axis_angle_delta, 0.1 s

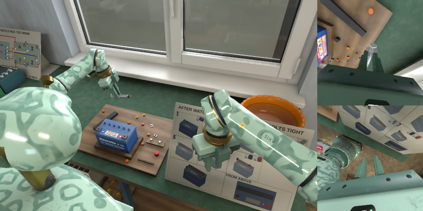R 402 -263 228, 0 -1 -100, 63 -77 1, 21. L 706 263 115, 7 -24 -97, 97 26 0, 15. Base. Camera 28 -304 772, 67 35 -66, 40 -91 -8

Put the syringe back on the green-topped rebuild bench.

right position: 0.0 0.0 0.0
left position: 0.0 0.0 0.0; rotation: -0.61 -0.23 -0.76 0.2; gripper: 0.0
base: 0.3 0.5 -0.6
